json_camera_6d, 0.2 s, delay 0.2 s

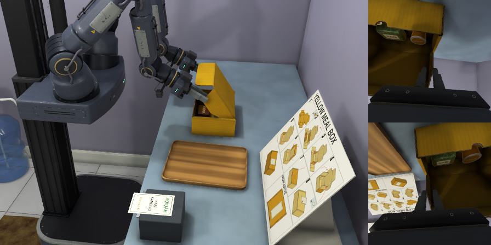R 73 -90 1355, 86 49 17, 15 -55 82, 16. L 96 -199 1532, 86 47 20, 7 -50 86, 16. Base. Camera 1593, 2 -85 -53
{"right": {"position": [0.073, -0.090, 1.355], "rotation": [-0.498, 0.679, 0.540, 0.146, -0.548, 0.823], "gripper": 0.016}, "left": {"position": [0.096, -0.199, 1.532], "rotation": [-0.505, 0.728, 0.465, 0.068, -0.503, 0.861], "gripper": 0.016}, "base": [0.000, 0.000, 0.000]}

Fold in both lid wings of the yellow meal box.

{"right": {"position": [0.048, -0.084, 1.326], "rotation": [-0.496, 0.680, 0.540, 0.145, -0.548, 0.824], "gripper": 0.016}, "left": {"position": [0.076, -0.226, 1.554], "rotation": [-0.503, 0.729, 0.464, 0.068, -0.502, 0.862], "gripper": 0.016}, "base": [0.000, 0.000, 0.000]}
